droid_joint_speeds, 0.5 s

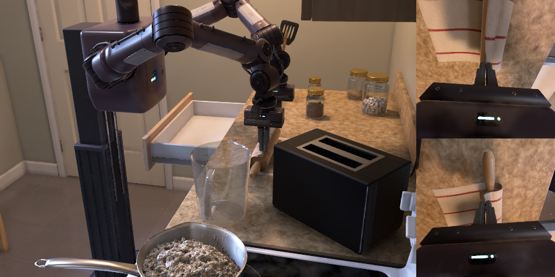R joints 120 24 -127 95 -64 25 -109, 514 -131 993, 0 0 -100, -100 4 0, 2. L joints 116 21 -121 91 -69 24 -114, 522 103 994, 0 0 -100, -100 4 0, 2. Torso joints 744. Base. Camera 695 -1361 1559, -25 88 -40, 96 26 -4

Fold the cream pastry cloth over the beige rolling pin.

[-0.07, -0.10, -0.04, -0.24, 0.02, 0.05, -0.11, 0.80, -0.06, -0.11, -0.05, -0.25, 0.03, 0.05, -0.12, 0.80, 0.000, 0.000, 0.000, 0.000]
